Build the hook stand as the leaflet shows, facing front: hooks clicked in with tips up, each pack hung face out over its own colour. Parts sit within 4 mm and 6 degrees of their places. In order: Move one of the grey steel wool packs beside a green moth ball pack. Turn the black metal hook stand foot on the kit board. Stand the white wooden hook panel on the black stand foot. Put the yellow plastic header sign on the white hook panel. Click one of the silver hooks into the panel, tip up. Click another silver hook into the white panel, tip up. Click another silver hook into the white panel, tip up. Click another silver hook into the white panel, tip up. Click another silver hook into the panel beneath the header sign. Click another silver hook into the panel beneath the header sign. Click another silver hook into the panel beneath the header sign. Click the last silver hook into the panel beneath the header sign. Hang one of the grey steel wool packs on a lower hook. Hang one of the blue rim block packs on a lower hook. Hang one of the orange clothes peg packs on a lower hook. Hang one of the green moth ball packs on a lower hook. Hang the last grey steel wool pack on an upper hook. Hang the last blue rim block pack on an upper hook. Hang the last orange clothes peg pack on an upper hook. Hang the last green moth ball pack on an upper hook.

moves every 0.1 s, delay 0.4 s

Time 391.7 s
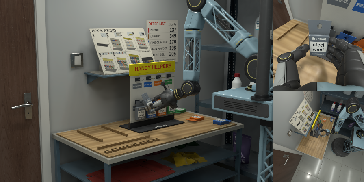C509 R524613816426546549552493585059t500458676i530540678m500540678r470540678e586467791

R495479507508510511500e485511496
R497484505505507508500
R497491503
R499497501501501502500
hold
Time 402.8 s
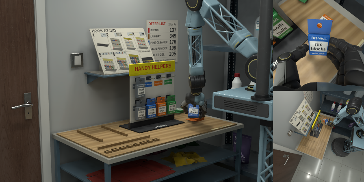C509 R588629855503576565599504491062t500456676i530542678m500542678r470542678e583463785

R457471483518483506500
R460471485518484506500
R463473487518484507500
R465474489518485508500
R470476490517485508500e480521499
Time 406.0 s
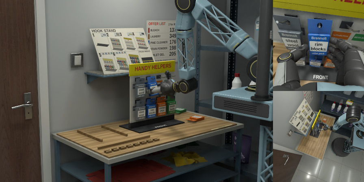C509 R530595846438524575576495565062t500456676i530542678m500542678r470542678e569466769

R501501499t500501500i500499500m500499500
Rt500499500i500501500m500501500r500501500
R501500499
Rt500499500i500501500m500501500r500501500
Rt500499500i500502500m500502500r500502500
Rt500497500i500504500m500504500r500504500
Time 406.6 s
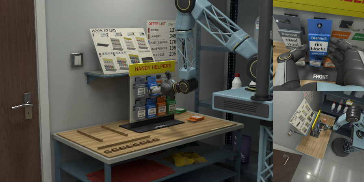C509 R531595846438524575576495565063t500456676i530542678m500542678r470542678e569466769

Rt500497500i500503500m500503500r500503500
hold
hold
hold
hold
R501500500
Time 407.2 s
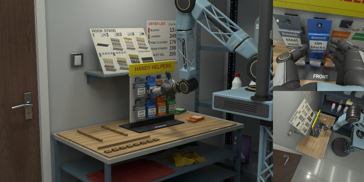C509 R531595846438524575576495565069t500453676i530545678m500546678r470546678e568466769

R503500496
R507500491t500498500i500502500m500502500r500502500
R514500482
R521501477501501498500
R524501484507503488500e491498481
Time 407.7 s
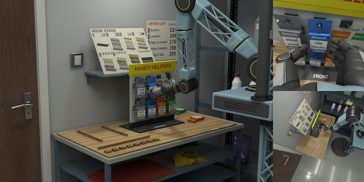C509 R531595846438524575576495565071t500452676i530546678m500546678r470546678e568466769

R524501497515506475500
R523502509520507464500
R525503517520507457500
R528504523517507454500e479505458
R530505526513507454500e478510459
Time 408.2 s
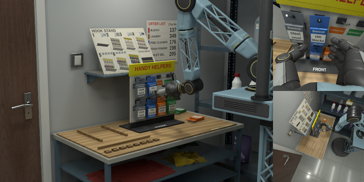C509 R539596838441525576577489563074t500451676i530547678m500547678r470547678e568465766

R531507528508507454500e479513463
R532507531504507455500e479517467
R533508533499507457500e478520472
R533509534495506459500e475527475
R532511534490505461500
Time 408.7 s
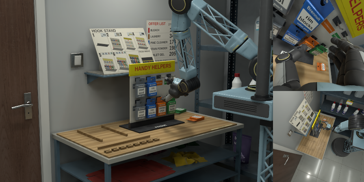C509 R553598847469532590550425544074t500450676i530547678m500547678r470548678e557467748

R532512534487504464500
R530512533483503469500
R530513533481502472500
R529514533478500476500
R528517532476498479500
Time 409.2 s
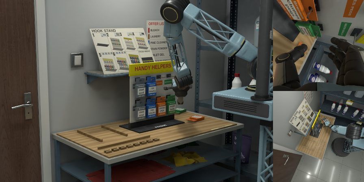C509 R570603863505545589491411545074t500450676i530547678m500547678r470548678e546478736

R528517531474496484500
R527518529473495488500e520494562
R524517526474494492500e528487564
R520519522474492496500e531489562
R518518520476491500500e535489561
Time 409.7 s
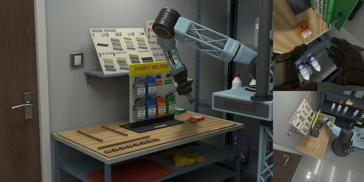C509 R585611878531564570456444570074t500450676i530547678m500548678r470548678e538495742

R517519518476490503500e536493559
R515521517477489506500e538497558
R514523515478488509500e538503556
R513525513481490512500e541504554
R510526511485494514500e544503551
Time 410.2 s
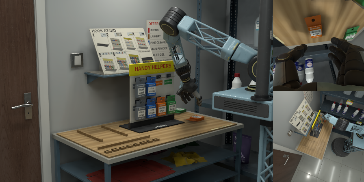C509 R596621890534585541441485580074t500450676i530547678m500548678r470548678e551492772

R507525508489498513500e545501546
R505523505492501511500e539501536
R502516502495502508500
hold
hold
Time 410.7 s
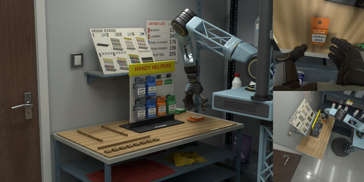C509 R602633896516598513429502570074t500450676i530547678m500548678r470548678e569494799

R501499500
R501500500
hold
hold
R499500499
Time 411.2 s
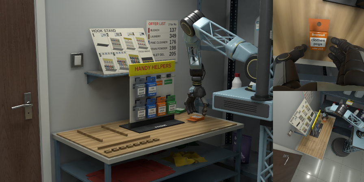C509 R603640897505600505430500571074t500450676i530547678m500548678r470548678e580495809

R498500498
hold
hold
hold
R500507500500500501500
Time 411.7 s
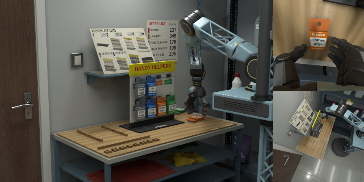C509 R604640897505600505430500571074t500450676i530547678m500548678r470548678e581494809

R500514499t500502500i500498500m500498500r500498500
R500519500t500505500i500495500m500495500r500495500
R500517500
R500511500t500505500i500495500m500495500r500495500
R501504500t500505500i500495500m500495500r500495500
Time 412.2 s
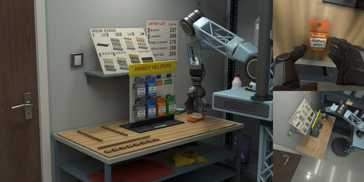C509 R603640897505600505430500571074t500450676i530547678m500548678r470548678e581494809

Rt500505500i500495500m500495500r500495500
Rt500501500i500499500m500499500r500499500
Rt500504499i500499499m500499499
hold
Rt500505499i500498499m500498499r500498499
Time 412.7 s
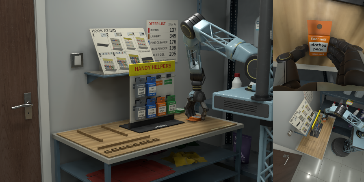C509 R603647897504600505430500571064t500455676i530542678m500542678r470542678e581498812

hold
Rm500497500
R501499501i500498500r500498500
hold
hold
hold
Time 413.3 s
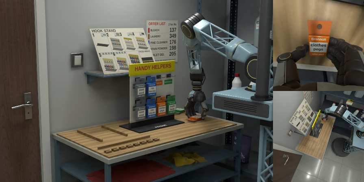C509 R603647897504600505430499571061t500457676i530541678m500541678r470541678e581498812

R500486499500501501500
R499474497502501501500e499480488
R499470492508503501500e496469479
R498479486514505500500
R498486483519505498500
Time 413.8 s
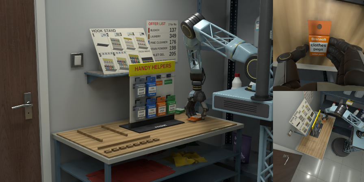C509 R603647897504600505430499571060t500457676i530540678m500540678r470540678e581498812

R499489482520505496500
R498491481520504494500
R498492482518505494500
R497493481518507496500
R496494481518511498500
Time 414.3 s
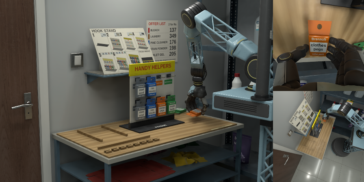C509 R603636892506597525434485574060t500457676i530540678m500540678r470540678e580484802

R496494481518516501500
R493494480519519505500
R491492479522520509500
R491492478524520511500
R489491477526519514500
